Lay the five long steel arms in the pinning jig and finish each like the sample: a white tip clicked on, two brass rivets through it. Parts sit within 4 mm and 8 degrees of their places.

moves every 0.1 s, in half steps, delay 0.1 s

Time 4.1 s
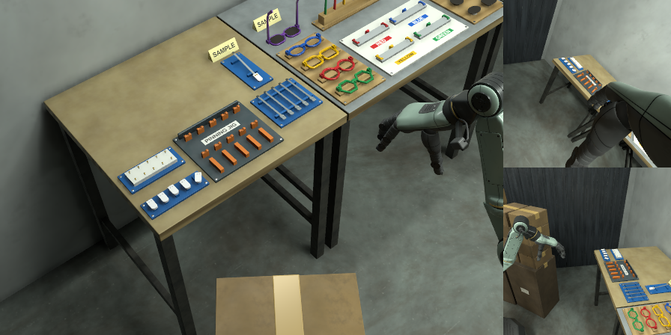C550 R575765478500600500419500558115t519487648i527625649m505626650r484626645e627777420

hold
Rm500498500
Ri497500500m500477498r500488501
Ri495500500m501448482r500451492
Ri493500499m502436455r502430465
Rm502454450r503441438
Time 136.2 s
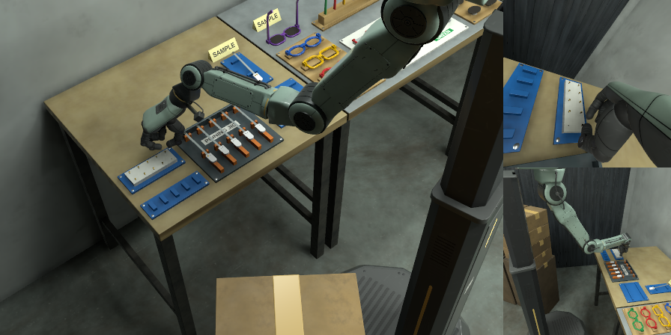C550 R421826548501600500401501484002t522541628i524572631m508552589r487548579e524760514

hold
hold
R500510500
R500522500
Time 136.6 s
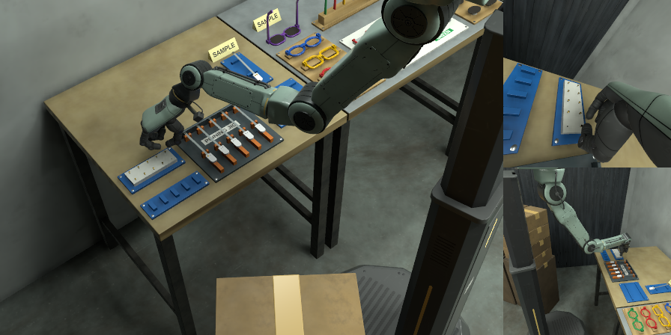C550 R421827548500600500401500485002t522541628i524572631m508552589r487548579e523760514

R500522500
R500516500
R500508500
R502504500
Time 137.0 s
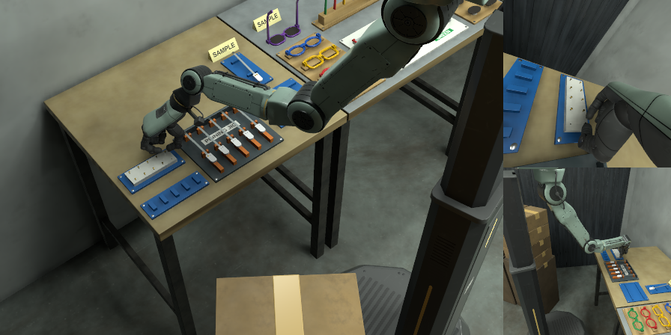C550 R421831548500600500401500485002t522541628i524572631m508552589r487548579e523760514

hold
Rt500501500i500498500
Rt500505500i500495500
hold
Ri500495500
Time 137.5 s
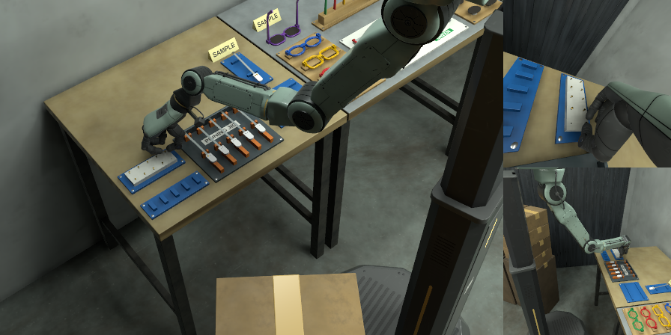C550 R421831548500600500401500485000t522542628i524570631m508552589r487548579e523760514

Rt500503500i500495500
Rt500503500i500495500
Rt500503500i500497500
Rt500499500i500499499
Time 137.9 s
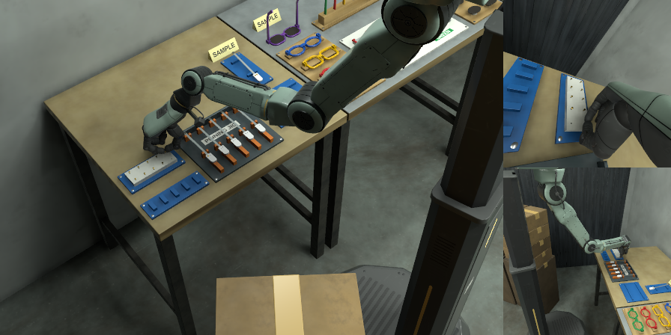C550 R421831548500600500401500485000t522547629i525564631m508552589r487548579e523760514

Rt501501499i501497498m500500499r500500499
Rt501502498i501496498m500500496r500500496
Rt501504498
R500498500m500500496r500500496
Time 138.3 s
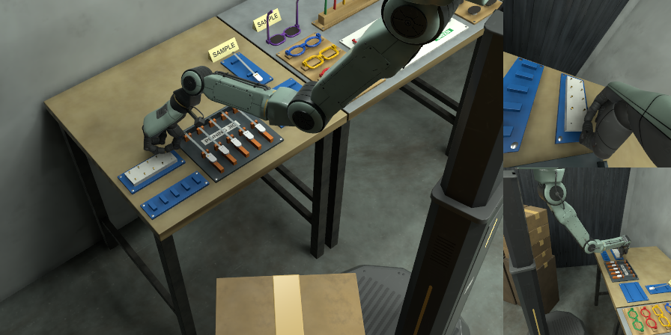C550 R421831548500600500401500485000t522547629i525563630m508552588r487548578e523760514

R500494500m500500496r500500497
R502486500m500500496r500500497
R506478498m500500496r500501497
R514474496
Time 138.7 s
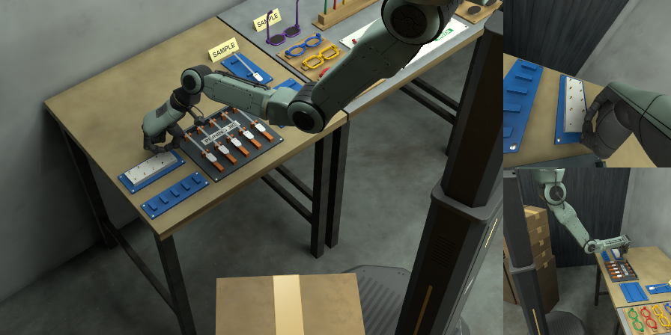C550 R421830548500600500401500485000t522547629i525562630m508552582r487548573e523760514

R540482493m500501497r500501498
R564492490
R585498485r500501498
R593500483
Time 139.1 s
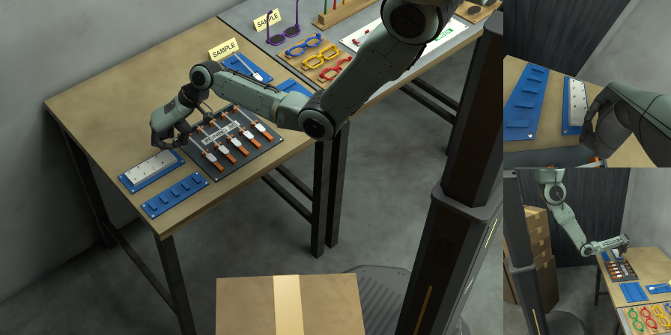C550 R429826547500600501401500485000t522547629i525562630m508553579r487550571e531765510

R593502483
R583502485
R558504490
R534506493
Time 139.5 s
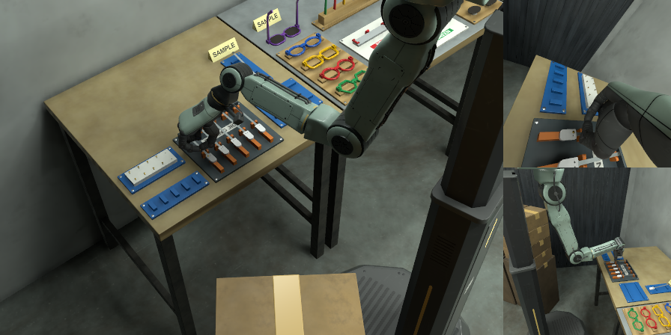C550 R449825543499600501401499485000t522547629i525562630m508553578r487550569e548771502

R516506497
hold
hold
hold
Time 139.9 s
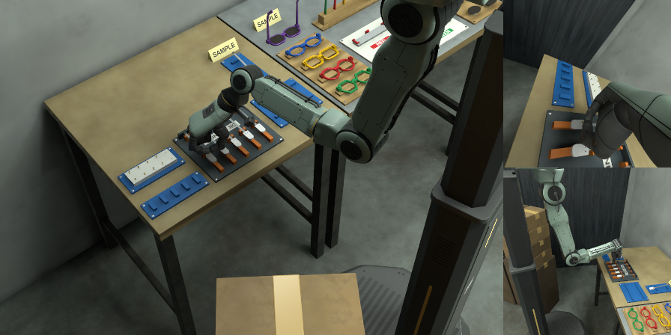C550 R453826542500600500401500485000t522547629i525562630m508553578r487550569e551772500

R500506500
R500512500
R500512502
R500510500
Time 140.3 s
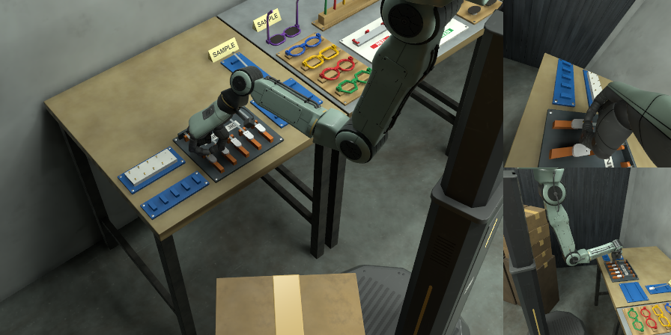C550 R453828542500600500401500485000t522547629i525562630m508553578r487550569e551772500

R500506500
hold
hold
Rt500503499
Rt500501500i500499500
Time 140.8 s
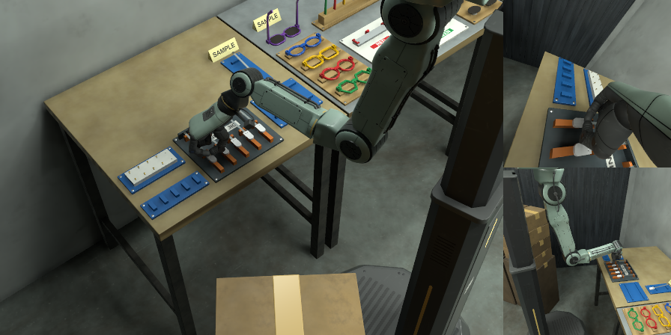C550 R453829542500600500401500485000t522547629i525562630m508553578r487550569e551772500

Rt500499500i500501500
hold
Rt500498500i500502500m500500501r500500501
Rt500495500i499506500m500499505r500499505
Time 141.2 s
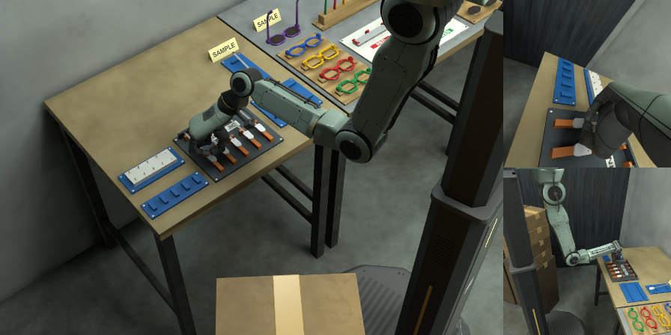C550 R453829542500600500401500485000t522546629i525563631m508553578r487550569e551772500

Rt500493500i499508500m500500507r500499507
Rt500495500i499507500m500500507r500499507
Rt500499500m500500506r500499505
Rr500499503
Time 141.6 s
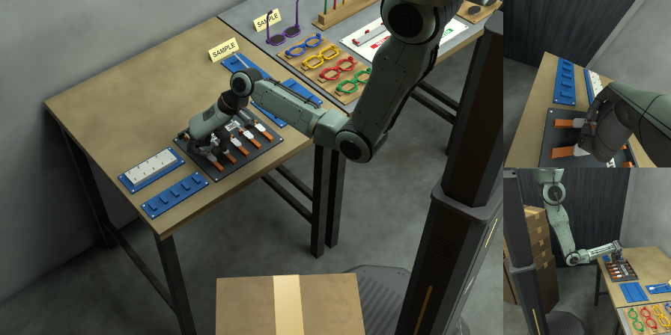C550 R453829542500600500401500485003t522540629i524571631m508553585r487549576e551772500

R500498500m500500503
R498490500r500500501
R492482498
R470484495
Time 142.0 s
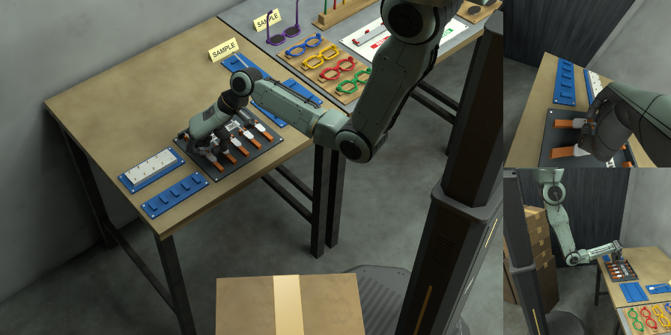C550 R453828542500600500401500485003t522541629i524572631m508552589r487548579e551772500

R446494492
R420500489
R402500485
R399498483
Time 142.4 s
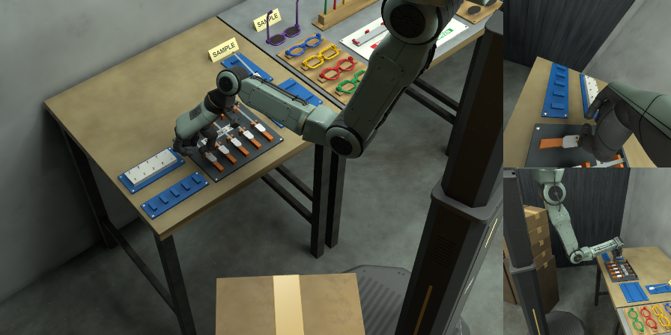C550 R442826541500600500401501485003t522541629i524572631m508553590r487548579e543770503

R406498485
R430498490
R458498493
R482500497
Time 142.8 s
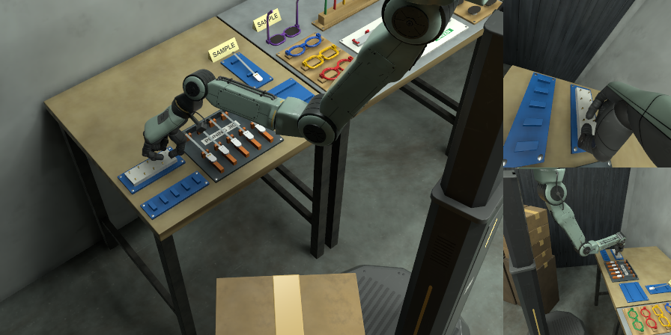C550 R422826537501600500401501484003t522541629i524572631m508553590r487548579e528764508

hold
R500500500
hold
R500502500
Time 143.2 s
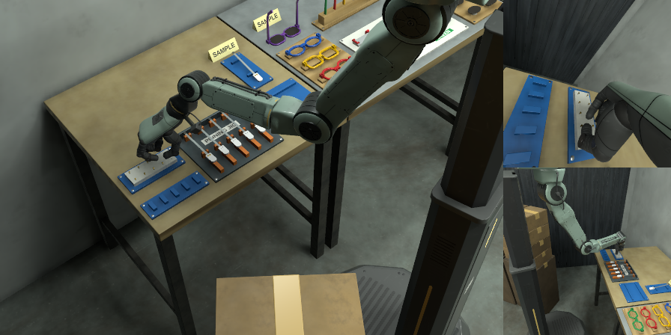C550 R420826537500600500401500485003t522541629i524572631m508553590r487548579e526763508

R500510500
R500520500
R500522500
R500518500
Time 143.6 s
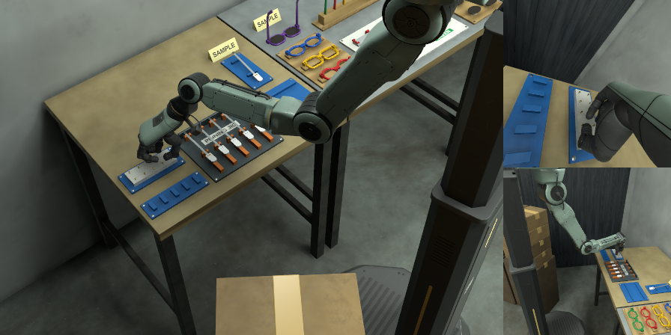C550 R420829537500600500401500485003t522541629i524572631m508553590r487548579e526763508

hold
R500502500
hold
Rt500503500i500496500
Rt500505500i500495500
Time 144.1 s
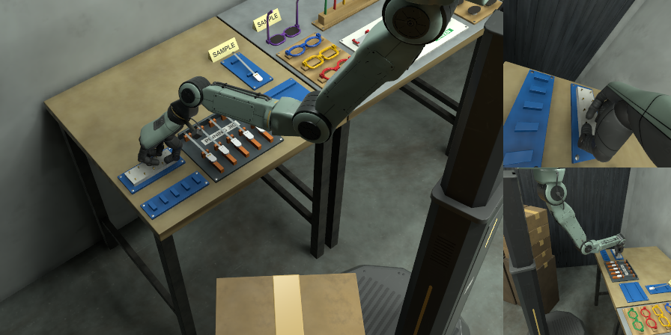C550 R420831537500600500401500485003t522541629i524572631m508553590r487548579e525763508

Ri500495500
Rt500504500i501495500
Rt500503500i501495500
Rt500504500
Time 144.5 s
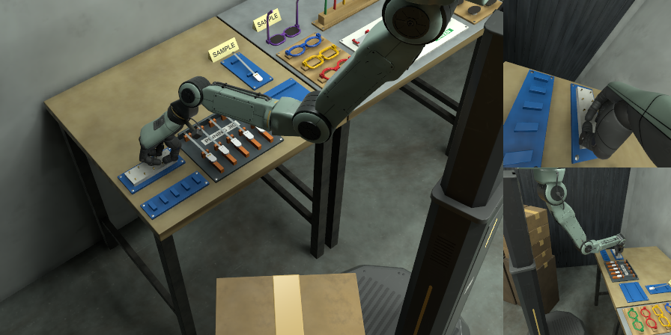C550 R420831537500600500401500485000t522546629i525567631m508553590r487548579e525763508

Rt500500499i500499499
Rt500502498i500497498m500500499r500500499
Rt501503498i501496498m500499496r500500496
hold
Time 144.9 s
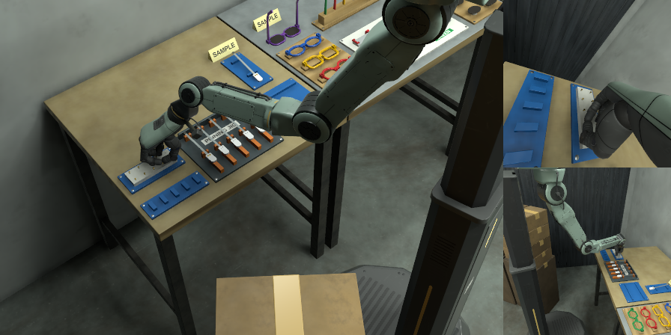C550 R420831537500600500401500485000t522547628i525564630m508553589r487548579e525763508

Rm500500496r500500496
R500496500m500500496r500500497
R500490500m500500496r500500497
R504482500m500500496r500501497
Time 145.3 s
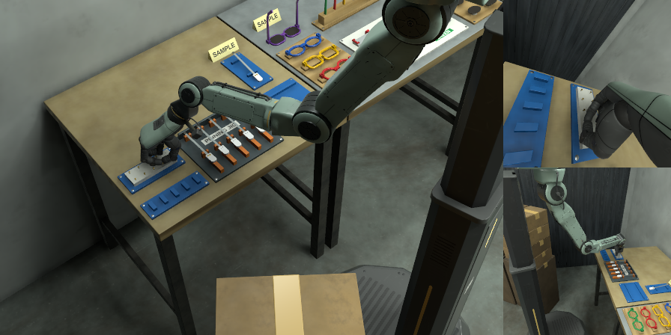C550 R420831537500600500401500485000t522548629i526563630m508552584r487549574e525763508

R508474502
R524476507m500501497r500501498
R550488514
R571498520m500501498r500501498
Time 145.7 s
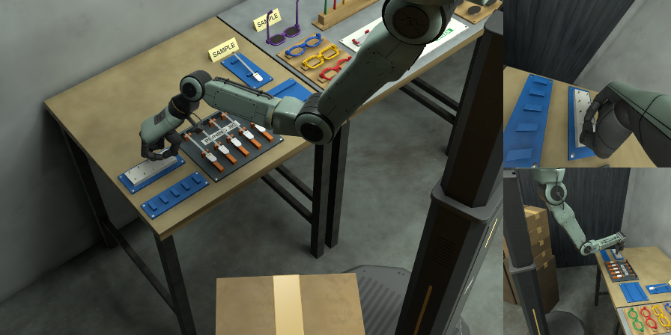C550 R422826538500600501401500485000t522548629i526563630m508552580r487550571e528764508

R585500525
R593500525
R593502525
R589502525
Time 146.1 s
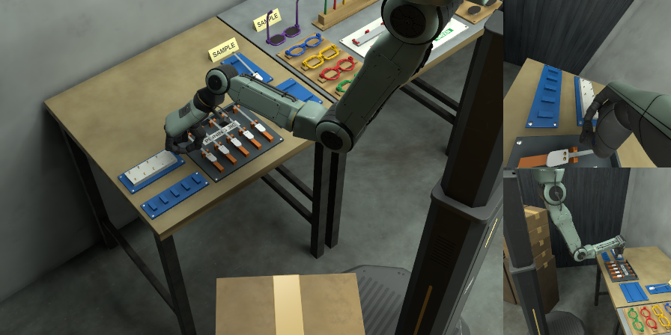C550 R440825543499600501401499485000t522548629i526563630m508553578r487551569e541769505

R583502525
R567504520
R544506513
R522504507
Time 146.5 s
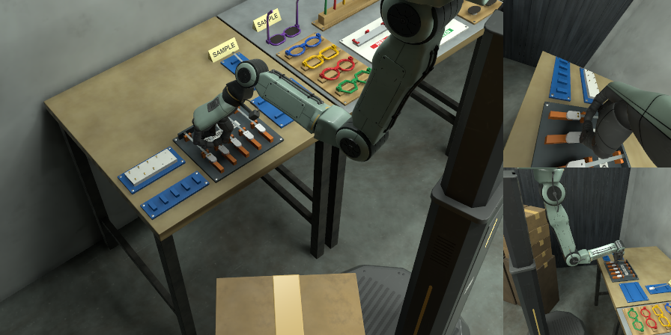C550 R458826548499600500401499485000t522548629i526563630m508553578r487551569e552772501

R508502502
R502502500
hold
hold
